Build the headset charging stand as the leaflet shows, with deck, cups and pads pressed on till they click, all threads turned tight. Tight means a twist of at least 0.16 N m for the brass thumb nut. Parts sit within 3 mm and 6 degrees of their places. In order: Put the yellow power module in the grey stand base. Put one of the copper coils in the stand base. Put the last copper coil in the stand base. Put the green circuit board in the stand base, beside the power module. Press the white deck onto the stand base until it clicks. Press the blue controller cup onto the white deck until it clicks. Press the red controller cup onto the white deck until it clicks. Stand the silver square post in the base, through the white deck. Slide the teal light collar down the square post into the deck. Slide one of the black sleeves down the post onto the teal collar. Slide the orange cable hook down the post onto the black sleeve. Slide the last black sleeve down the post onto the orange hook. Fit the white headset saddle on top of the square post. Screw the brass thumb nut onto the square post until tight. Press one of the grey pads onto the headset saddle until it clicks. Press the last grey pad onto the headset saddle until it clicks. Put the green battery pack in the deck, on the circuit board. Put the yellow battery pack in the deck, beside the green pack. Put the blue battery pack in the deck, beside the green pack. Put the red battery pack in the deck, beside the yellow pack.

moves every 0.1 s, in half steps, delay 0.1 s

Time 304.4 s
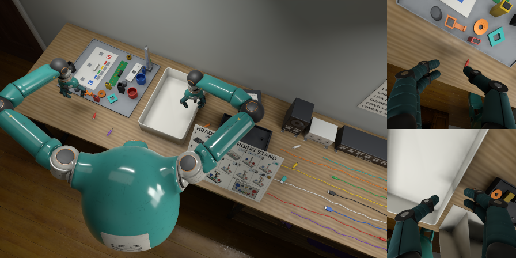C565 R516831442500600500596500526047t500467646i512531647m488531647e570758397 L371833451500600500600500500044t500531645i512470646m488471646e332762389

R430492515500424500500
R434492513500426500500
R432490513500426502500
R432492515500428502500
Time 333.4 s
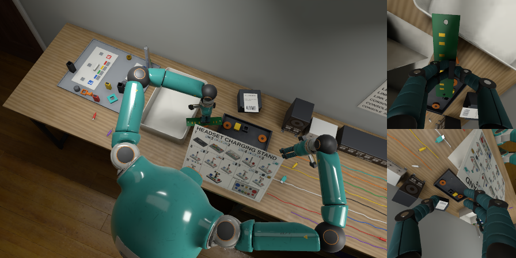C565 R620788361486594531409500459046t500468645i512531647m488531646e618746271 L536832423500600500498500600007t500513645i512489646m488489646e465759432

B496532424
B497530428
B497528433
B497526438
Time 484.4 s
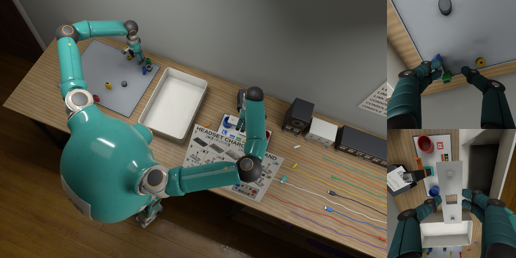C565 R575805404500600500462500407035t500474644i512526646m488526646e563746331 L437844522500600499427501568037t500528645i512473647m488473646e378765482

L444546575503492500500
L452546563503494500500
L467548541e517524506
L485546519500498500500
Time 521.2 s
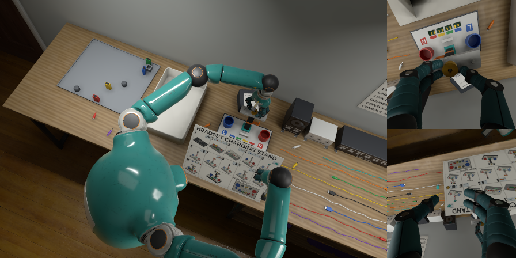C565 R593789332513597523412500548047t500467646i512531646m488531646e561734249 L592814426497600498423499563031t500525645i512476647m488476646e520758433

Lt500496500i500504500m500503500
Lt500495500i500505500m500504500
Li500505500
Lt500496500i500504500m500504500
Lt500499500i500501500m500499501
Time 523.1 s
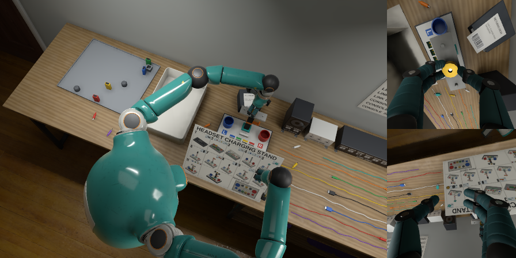C565 R593789332513597523412500548047t500467646i512531646m488531646e561734249 L592814426497600498581503558020t500518645i512481647m488481646e520761433

L501500498496614499500t500490496i500510497m500509497
L501500498496614499500t500488496m500510497
L499500497496614499500t500486495i500512496m500511496
L499500497496614499500
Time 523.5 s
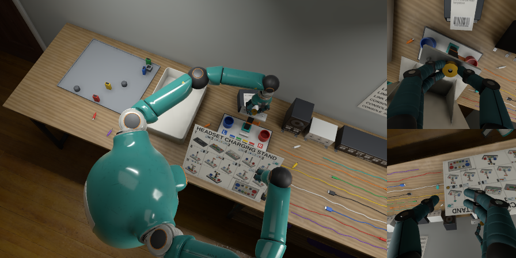C565 R593789332513597523412500548047t500467646i512531646m488531646e561734249 L593814425497600498598502478020t500518645i512481647m488481646e521762433

L498500499496614499500t500487495
L498500499496616499500t500489496i500511497m500510497
L498500499496616499500t500487495i500512496m500511496
L498500499496614499500
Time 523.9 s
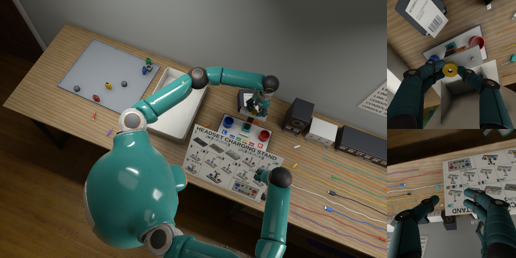C565 R593789332513597523412500548047t500467646i512531646m488531646e561734249 L592814425497600498547500412020t500518645i512481647m488481646e520763433

L498500499496612499500
L498500499496614499500i500511496
L498500499496614499500
L498500499496616499500t500489496i500510497m500510497
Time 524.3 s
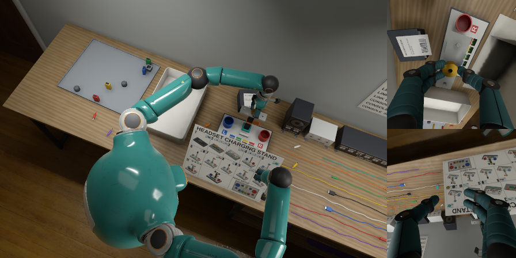C565 R593789332513597523412500548047t500467646i512531646m488531646e561734249 L592814425497600499466498406020t500518645i512482646m488481646e520764434

L497500501496614499500t500487495i500511496m500511496
L497500501496612499500
L499500502496614499500
L499500502496608499500
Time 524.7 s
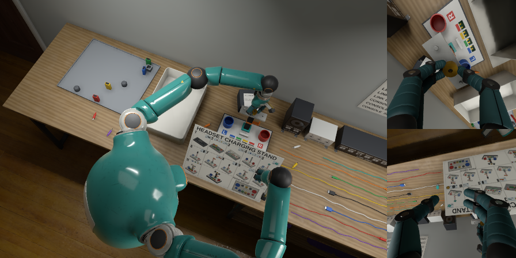C565 R593789332513597523412500548047t500467646i512531646m488531646e561734249 L592814425497600499407497464020t500519645i512482646m488481646e520764434

L500500500498566499500
L500500500498524499500t500488496i500509497m500509497
Lt500491497i500508498m500507498
hold
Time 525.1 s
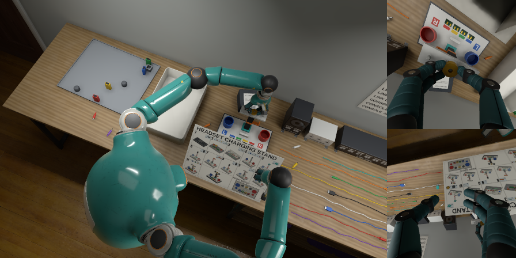C565 R593789332513597523412500548047t500467646i512531646m488531646e561734249 L592814425498600498400498493020t500519645i512482646m488481646e520765435

Lt500493497i500506498m500505498
Lt500497499i500502499m500502499
Lt500501500i500499500m500499500
L498500499502498501500t500502500i500498500m500498500
L498500499502488501500t500503500i500497500m500497500
L500500500501448503500t500503500i500497500m500497500
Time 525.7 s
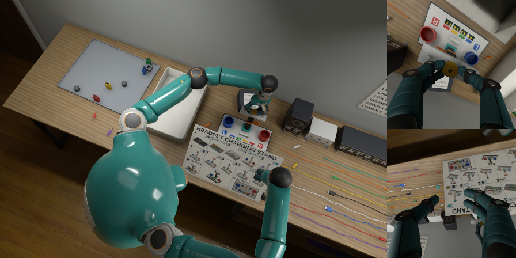C565 R593789332513597523412500548047t500467646i512531646m488531646e561734249 L592814425498600499401497489026t500522645i512479646m488478646e520765435

L501500498501406503500e501490496
L501500498504388501500m500499500
L502498501504382501500m500501500
L503500499504382501500t500501500m500501500
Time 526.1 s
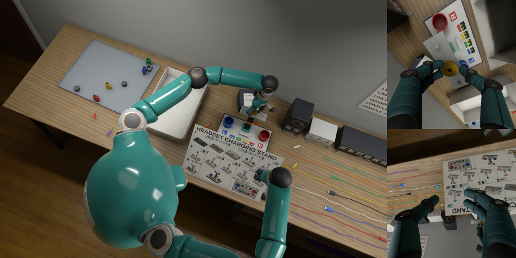C565 R593789332513597523412500548047t500467646i512531646m488531646e561734249 L592814425497600498436497423030t500524645i512477647m488477646e520763434

L503500499504382501500
L503500499504382501500m500499500
L502500501504382501500i500499500
L502500501504382501500
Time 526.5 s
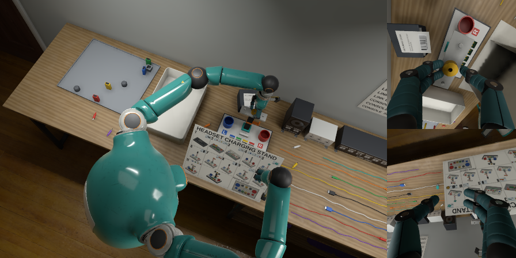C565 R593789332513597523412500548047t500467646i512531646m488531646e561734249 L592814425497600498519499402031t500524646i512477647m488477646e520763434

L502500501504384501500
L502500501504384501500
L502500501504384501500
L499500502504382501500
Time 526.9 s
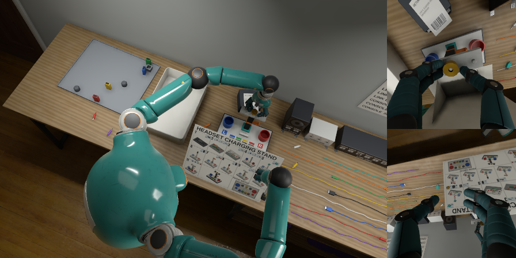C565 R593789332513597523412500548047t500467646i512531646m488531646e561734249 L593814425497600499587502451031t500524646i512476647m488476646e521762433

L499500502504382501500
L501500503502382501500
L501500503502382501500
L499500504503382503500e499488497
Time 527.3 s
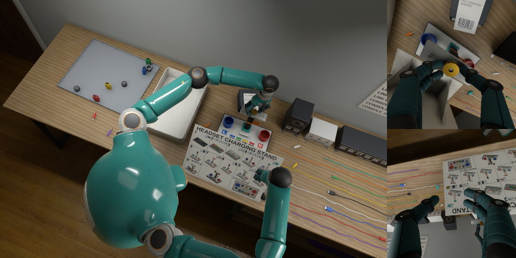C565 R593789332513597523412500548047t500467646i512531646m488531646e561734249 L593814425498600498593503536031t500524646i512476647m488476646e520762433

L497500501503384503500
L497498501504384501500
L497500501504382501500
L499500502504380501500
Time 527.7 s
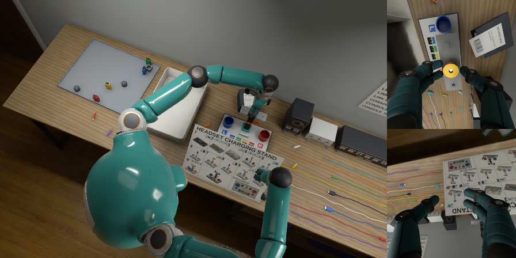C565 R593789332513597523412500548047t500467646i512531646m488531646e561734249 L592814426498600498532502595031t500524646i512476647m488476646e520759433

L500500500503390503500
L498500499501430503500
L498500499500474500500
L500500500
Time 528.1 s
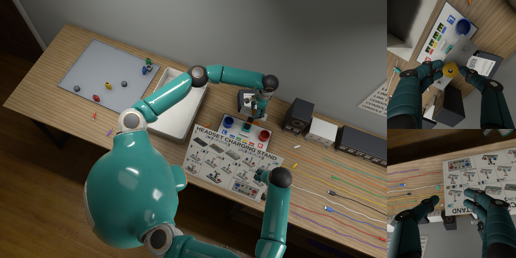C565 R593789332513597523412500548047t500467646i512531646m488531646e561734249 L592814426497600498480501598031t500524646i512476647m488476646e520759433

hold
Lt500496500i500504500m500503500
Lt500495500i500505500m500504500
Lt500495500i500505500m500504500
Lt500496500i500505500m500504500
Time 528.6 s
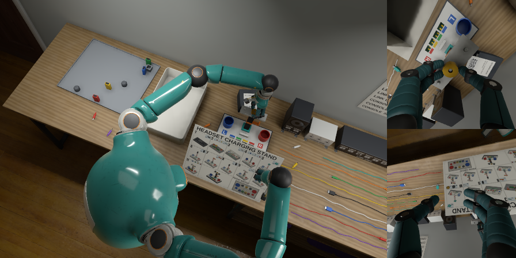C565 R593789332513597523412500548047t500467646i512531646m488531646e561734249 L592814426497600498480501598024t500521646i512479647m488479646e520759433

Lt500499500i500501500m500499500
Lt500491497i500506498m500505499
Lt500483493i500512495m500511496
Lt500478490i500517493m500516494
Lt500480491m500516494
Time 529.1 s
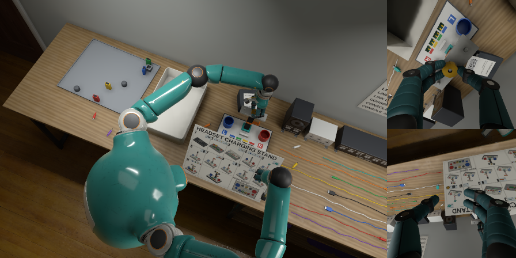C565 R593789332513597523412500548047t500467646i512531646m488531646e561734249 L592814426497600498480501598020t500518645i512481646m488480646e520759433

Lt500480491i500517494m500516494
hold
Li500516494
hold
L500498500500504500500
L500498500500522500500
L500498500498548499500
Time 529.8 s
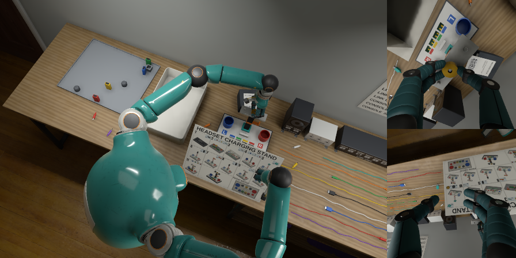C565 R593789332513597523412500548047t500467646i512531646m488531646e561734249 L592814426497600498487501599020t500518645i512482646m488481646e520759433

L500500500498580499500
L502500501496606499500
L503500499496618499500
L503500499497620497500
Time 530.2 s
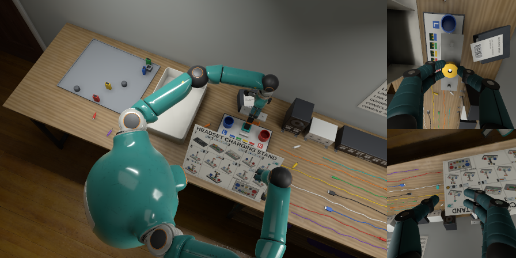C565 R593789332513597523412500548047t500467646i512531646m488531646e561734249 L592814426497600498555503583020t500518645i512482646m488481646e520760433

L503500499497620497500
L501500498496618499500
L501500498496620499500
L501500498496622499500
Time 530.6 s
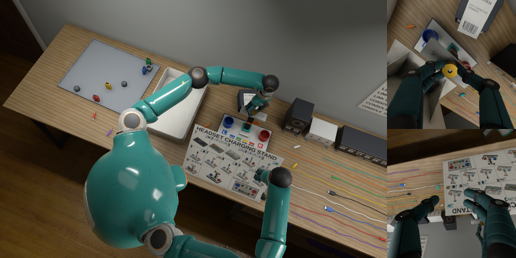C565 R593789332513597523412500548047t500467646i512531646m488531646e561734249 L593814425497600498600503509020t500518645i512482646m488481646e521762433

L501500498496620499500
L499500497496618499500
L499500497497622497500
L498500499497620497500
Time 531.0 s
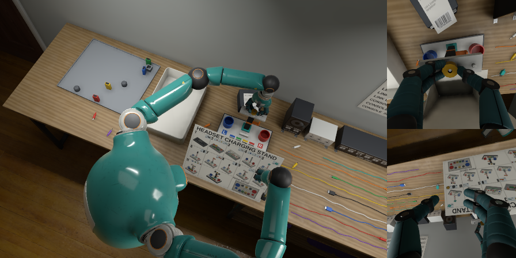C565 R593789332513597523412500548047t500467646i512531646m488531646e561734249 L593814425497600498570501428020t500518645i512482646m488481646e521763433

L498500499496620499500
L499500497496620499500
L499500497496620499500
L498500499496620499500
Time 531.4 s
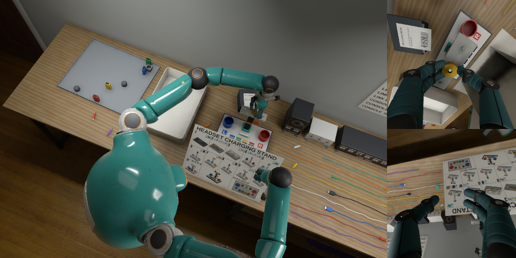C565 R593789332513597523412500548047t500467646i512531646m488531646e561734249 L593814425497600499487498401020t500518645i512482646m488481646e521764434

L497500501496620499500
L497498501496614499500
L500498500498572499500
hold
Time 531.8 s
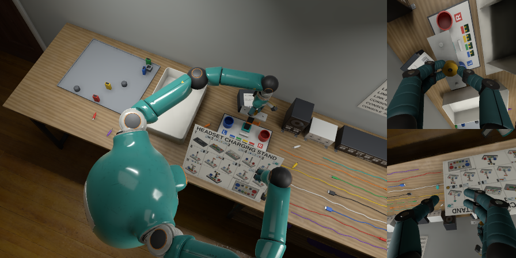C565 R593789332513597523412500548047t500467646i512531646m488531646e561734249 L592814425497600499424497435020t500518645i512480646m488483645e520764434

Li500519493m500513495
L501500498
hold
hold
L497500501
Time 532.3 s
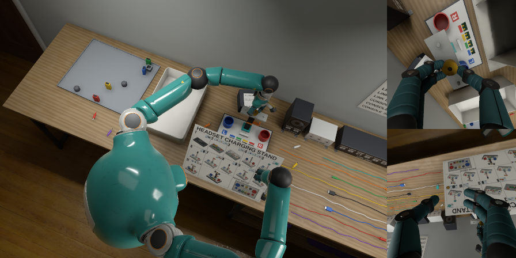C565 R593789332513597523412500548047t500467646i512531646m488531646e561734249 L592814425497600499423497436020t500518645i512479646m488483645e520764434

L495500502
hold
hold
hold
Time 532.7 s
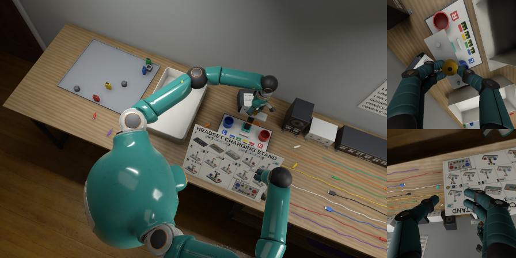C565 R593789332513597523412500548047t500467646i512531646m488531646e561734249 L591814425497600499423497436021t500519645i512478646m488483646e520764435

Lt500490496i500510497m500506498
Lt500499500i500501500m500501500
Lt500501500i500499500m500499500
L500500500t500502500i500498500m500497500
Lt500503500i500497500m500496500
Lt500503500i500497500m500496500
Lm500497500
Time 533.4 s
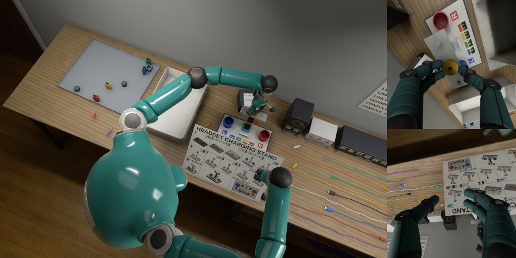C565 R593789332513597523412500548047t500467646i512531646m488531646e561734249 L591814425497600499423497436028t500522645i512475647m488479646e520764435

Li500500499
Li500501500
Lt500502500m500499500
L500490500m500498501
L500474500t500502500
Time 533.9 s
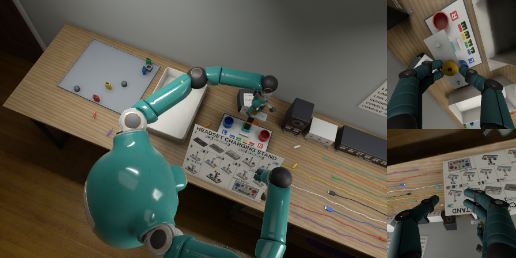C565 R593789332513597523412500548047t500467646i512531646m488531646e561734249 L591813425497600499423497436031t500525645i512475647m488477646e520764435

L500454500500498500500
L497436501500490500500t500501500m500499500
L491444501499472497500
L485472501499448496500
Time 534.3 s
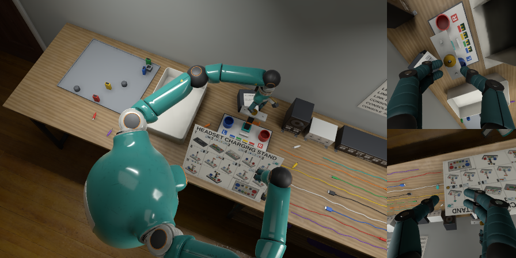C565 R593789332513597523412500548047t500467646i512531646m488531646e561734249 L591802425498600498430498429033t500526645i512475647m488476646e519758434

L480498504499432497500e473490529
L480508504499424497500
L480508504499424497500
L478508501497424497500
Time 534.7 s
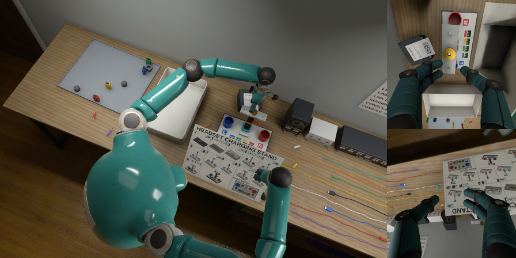C565 R593789332513597523412500548047t500467646i512531646m488531646e561734249 L586803426502600498476498403033t500526645i512475647m488475646e513757440

L478508503497424497500
L478510503495424496500
L478510503495426496500
L480508502495426496500
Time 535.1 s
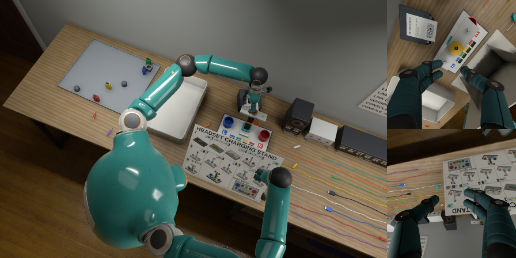C565 R593789332513597523412500548047t500467646i512531646m488531646e561734249 L582805426506600497531495405033t500526645i512475647m488475646e507757446

L480508502492424497500
L478510503492424497500
L478508503492426497500e468490519
L480508504491426497500
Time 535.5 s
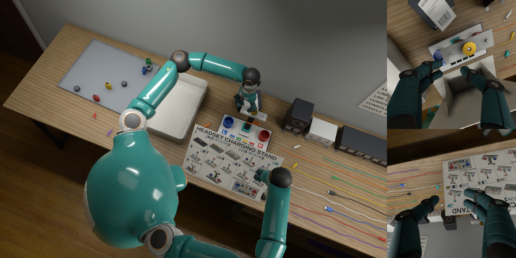C565 R593789332513597523412500548047t500467646i512531646m488531646e561734249 L577807427511599497576490436033t500526645i512475647m488475646e501757451

L480508502490424499500
L478510503490426499500
L478510503488426498500
L478510503488426498500
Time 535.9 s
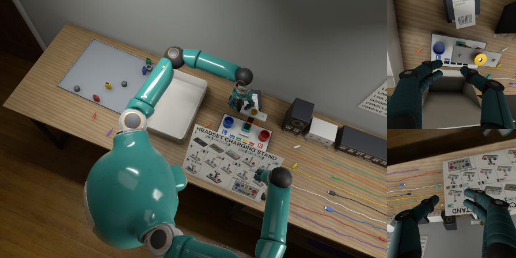C565 R593789332513597523412500548047t500467646i512531646m488531646e561734249 L573809427515599496598485488033t500526645i512475647m488475646e494756454

L480510502486426497500
L480508504486424497500
L478508503485426499500
L478508503484426499500e471494511
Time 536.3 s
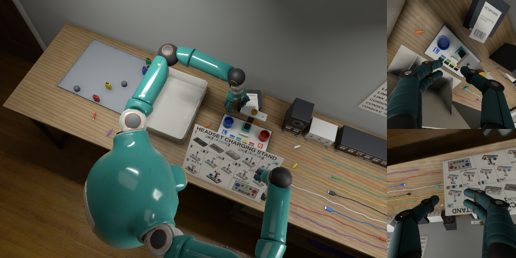C565 R593789332513597523412500548047t500467646i512531646m488531646e561734249 L568811428519598495589485543033t500526645i512475647m488475646e488756457

L478510503484426499500e471492509
L478508501484426499500e471494509
L480510502482428498500e471498509
L480514504481428500500e471498509
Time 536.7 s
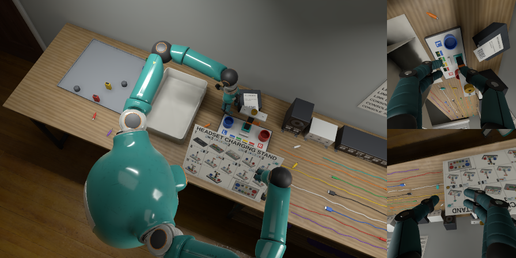C565 R593789332513597523412500548047t500467646i512531646m488531646e561734249 L564813428523597494553492584033t500526645i512475647m488475646e482755460

L482536504485440501500
L489574501489462501500
L494590500494482500500
L498580499498494499500
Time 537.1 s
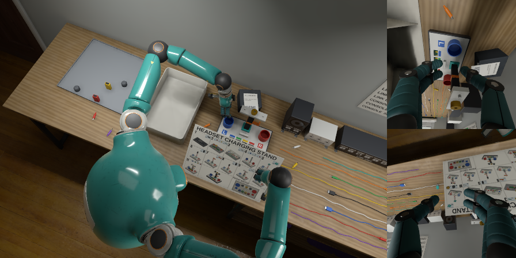C565 R593789332513597523412500548047t500467646i512531646m488531646e561734249 L561826429525597494524500597033t500526645i512475647m488475646e479759461

L500550500
L500520500
hold
hold
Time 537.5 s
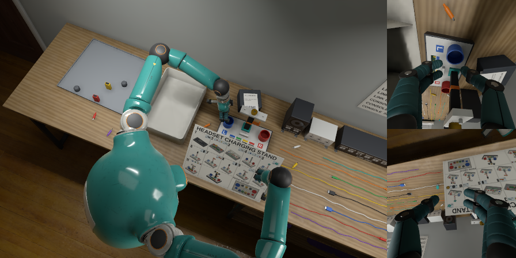C565 R593789332513597523412500548047t500467646i512531646m488531646e561734249 L561832429525597494524500597033t500526645i512475647m488475646e480761461

hold
B500501504
L500500500 B500502511
B499503519
B499504526
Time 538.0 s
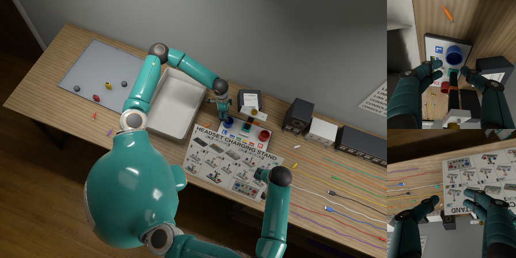C565 R593789335512597523411500546047t500467646i512531646m488531646e563734253 L559832431525597495521500598033t500526645i512475647m488475646e476761463

B499505533
B499507541
B498508548
B498508553
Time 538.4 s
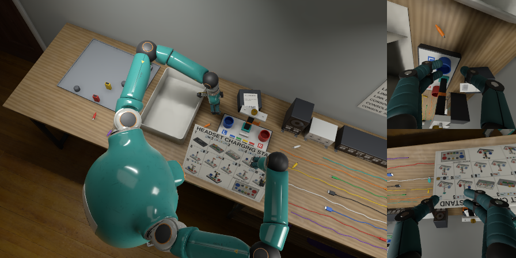C565 R590789351510597524407500537047t500467646i512531646m488531646e569734268 L545832443526597497511500599033t500526645i512475647m488475646e458761465

B498509559
B497510564
B497511569
B497512573
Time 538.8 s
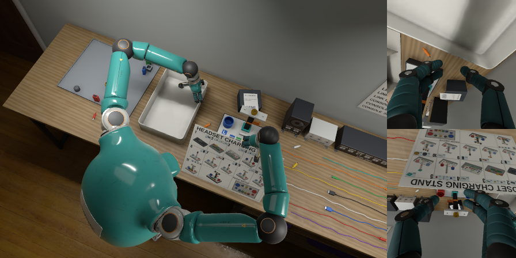C565 R580789377505597525402500519047t500467646i512531646m488531646e576734292 L520833459526597502493500600033t500526645i512475647m488475646e428761465

B497512576
B497513579
B497513581
B497513583
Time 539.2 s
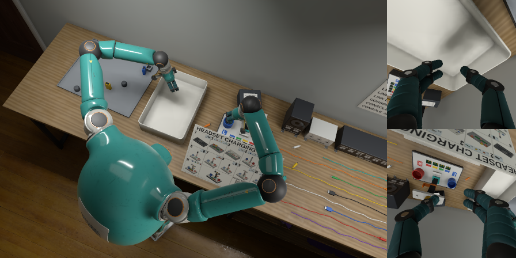C565 R562789408499597526400500496047t500467646i512531646m488531646e577734325 L484832473525597508469500595033t500526645i512475647m488475646e393761458

B496513583
B496513585
L499500498 B496513583
B497513581
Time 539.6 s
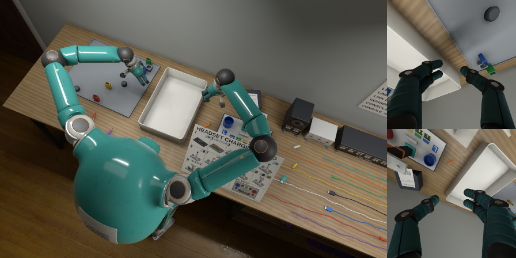C565 R534789434493597525404500471047t500467646i512531646m488531646e570734358 L442833479522597514447500585033t500526645i512475647m488475646e359761440

B497513580
B497512576
B497511573
B497511569
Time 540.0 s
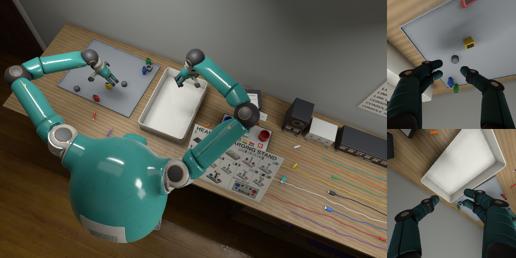C565 R503789453487597522414500449047t500467646i512531646m488531646e556734386 L404833474518597519428500570033t500526645i512475647m488475646e331761417

B498511565
B498510560
B498508553
B498507547
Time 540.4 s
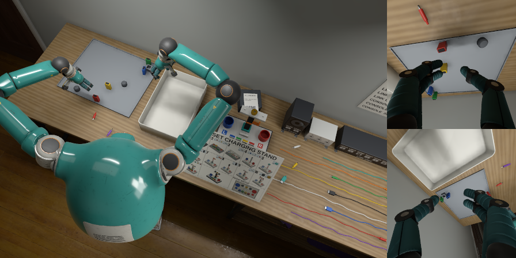C565 R475789462483597519425500434047t500467646i512531646m488531646e541734405 L374833464514597522416500555033t500526645i512475647m488475646e314761396

B499506541
B499505533
B499504526
B499503519
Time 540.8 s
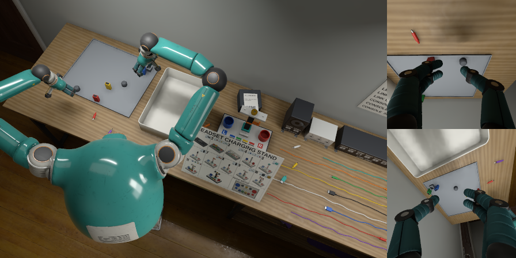C565 R458789464481597518433500425047t500467646i512531646m488531646e531734415 L357833454512597523411500545033t500526645i512475647m488475646e307761382

B500502511
hold
hold
hold
